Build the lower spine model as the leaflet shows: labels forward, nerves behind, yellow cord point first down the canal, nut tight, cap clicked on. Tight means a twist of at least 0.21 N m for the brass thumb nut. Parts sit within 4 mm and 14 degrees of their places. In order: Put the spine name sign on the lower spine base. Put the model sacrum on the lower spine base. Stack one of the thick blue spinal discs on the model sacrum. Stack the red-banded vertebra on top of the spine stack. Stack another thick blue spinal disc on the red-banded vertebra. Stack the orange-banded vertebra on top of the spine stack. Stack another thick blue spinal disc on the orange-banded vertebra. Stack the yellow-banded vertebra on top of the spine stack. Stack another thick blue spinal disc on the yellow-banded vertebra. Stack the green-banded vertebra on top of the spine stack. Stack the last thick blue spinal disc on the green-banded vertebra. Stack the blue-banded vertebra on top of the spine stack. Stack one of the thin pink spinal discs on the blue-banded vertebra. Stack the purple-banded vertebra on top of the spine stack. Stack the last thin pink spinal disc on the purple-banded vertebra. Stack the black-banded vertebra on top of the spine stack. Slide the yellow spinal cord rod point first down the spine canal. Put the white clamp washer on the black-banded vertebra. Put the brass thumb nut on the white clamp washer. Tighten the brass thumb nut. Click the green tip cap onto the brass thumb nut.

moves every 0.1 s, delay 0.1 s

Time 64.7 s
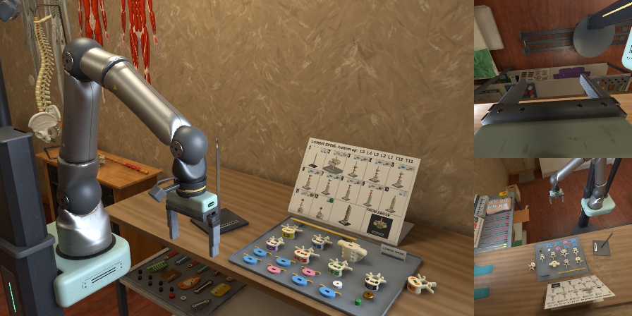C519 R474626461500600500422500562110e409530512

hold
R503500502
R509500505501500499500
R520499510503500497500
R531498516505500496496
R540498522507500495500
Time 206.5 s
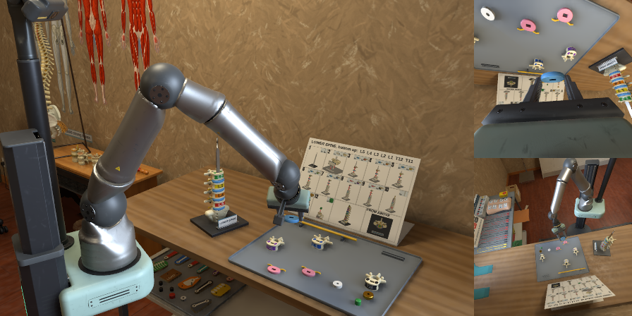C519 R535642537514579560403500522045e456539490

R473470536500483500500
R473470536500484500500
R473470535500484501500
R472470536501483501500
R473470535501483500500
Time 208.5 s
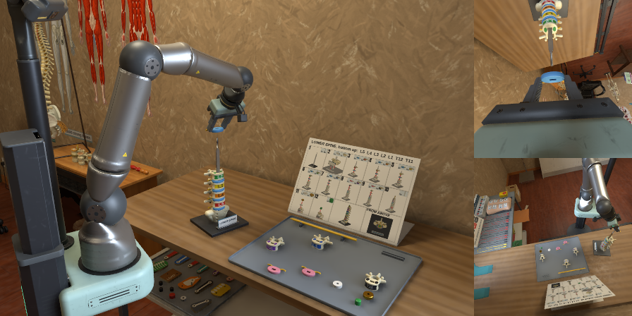C519 R481599608465579550418500442045e442532513

hold
hold
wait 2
R500506499500499501500
R500512499
R500513499
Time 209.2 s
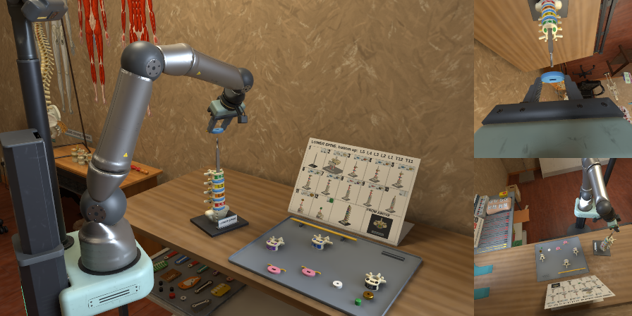C519 R481601607464579550419500442045e443532513

R500511500
R500509500
R500507500
hold
hold
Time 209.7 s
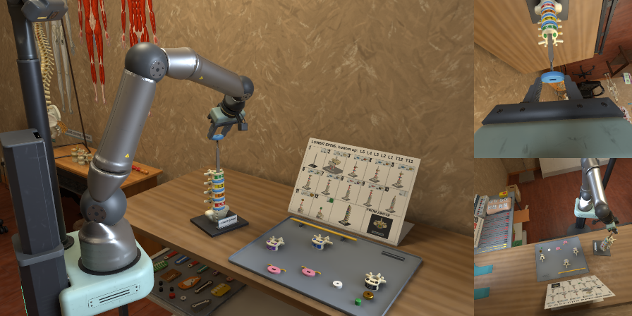C519 R481606607464579550419500442045e445533513

hold
R500506500
R500513500
R500524500
R501533500
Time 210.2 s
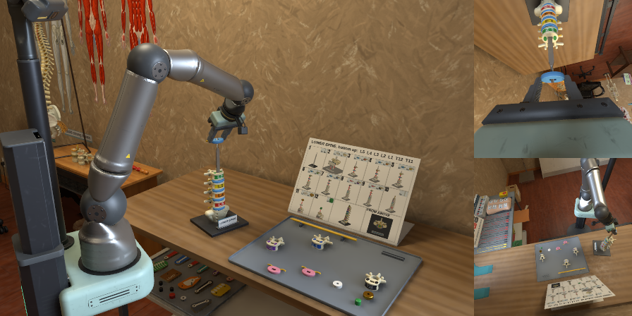C519 R481610607464579550419500442045e446533513

R501538500
R500540499
R500538499
R500533500
R500524500
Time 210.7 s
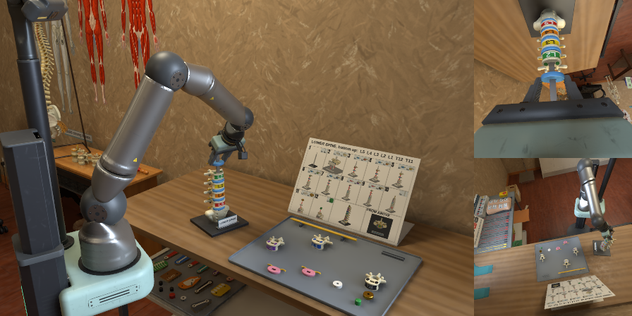C519 R481632607464579550419500442045e459539515

R500515499
R500507499
hold
hold
R500501500500500500518
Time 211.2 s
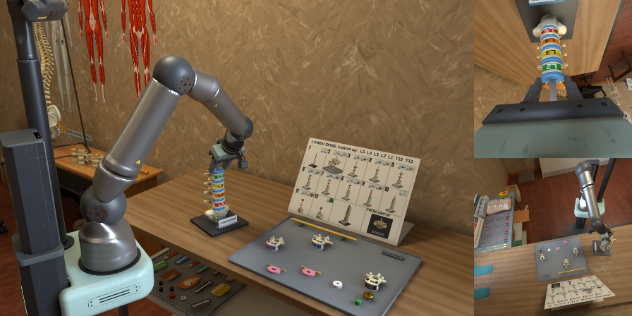C519 R481636607464579550419500442045e461540515

hold
hold
R500499500
hold
hold
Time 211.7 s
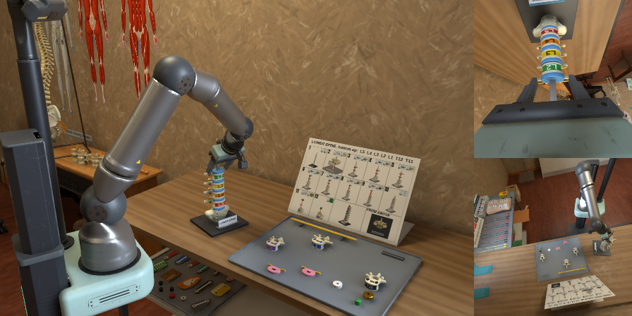C519 R481636607464579550419500442063e461540515

hold
R504499495
R509497488
R516494478
R522494472500501500500
R528498470499506500500
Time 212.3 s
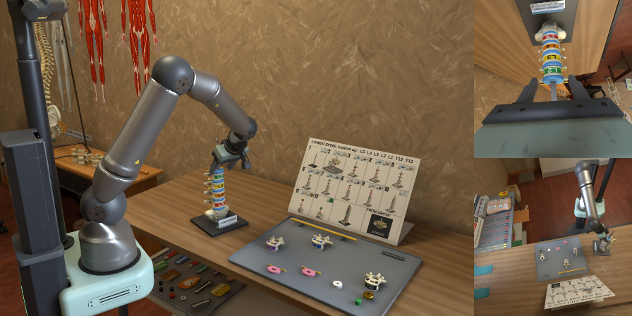C519 R485635602464579550419500442063e460540512

R533503473499510500500
R534509480500514500500
R534513485500517500500
R533514488500518500500
R534514488500519500497
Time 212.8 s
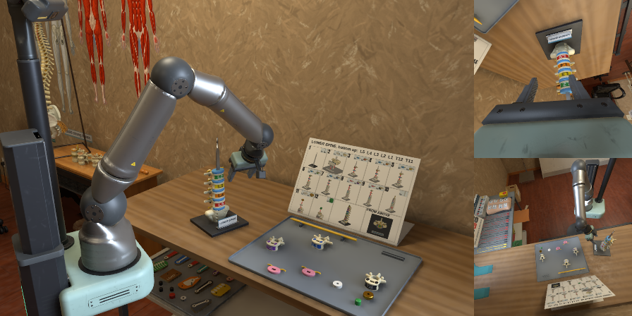C519 R502638589475579556408500460063e462540506

R533515488500519500500
R533515488500518499500
R533514488500518499500
R533514487500518500500
R533514487500518500500
